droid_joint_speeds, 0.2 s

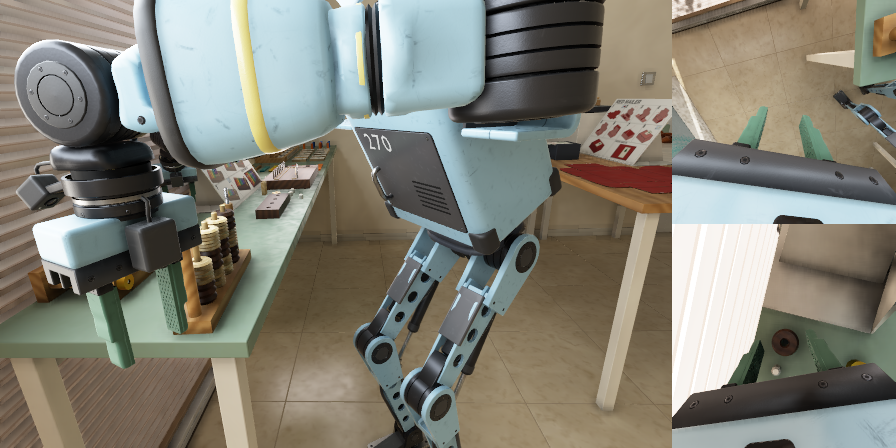R joints 106 69 -91 89 64 -90 118, 493 -556 841, -5 -41 -91, -100 8 1, 60. L joints 120 42 -95 77 -88 87 -22, 602 301 911, 1 0 -100, -84 -54 -1, 46. Torso joints 396. Base. Camera 580 646 1109, -43 -85 -32, -88 47 -5

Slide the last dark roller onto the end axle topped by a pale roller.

[-0.18, -0.06, -0.03, -0.09, -0.06, 0.18, 0.07, 0.46, 0.00, 0.01, 0.00, 0.01, 0.00, 0.00, 0.00, 0.58, 0.000, 0.000, 0.000, 0.00]
